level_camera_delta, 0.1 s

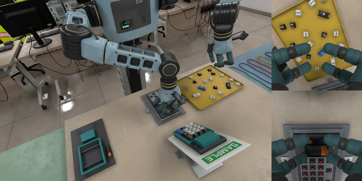R 81 504 351, 5 99 -13, -92 0 -39, 19, tips 19 -18 108, 19 18 107, -19 23 110, -19 -23 110. L 321 412 513, 17 98 0, 2 0 -100, 17, tips 19 17 109, 19 -16 109, -19 -16 109, -19 16 109. Base. Camera 543, -9 72 69, 99 13 0

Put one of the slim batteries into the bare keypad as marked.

R499501501499499500499t500500500i500500500m500494498r500506497 L500500500500500500501t500500500i500500500m500500500r500500500 B500500500
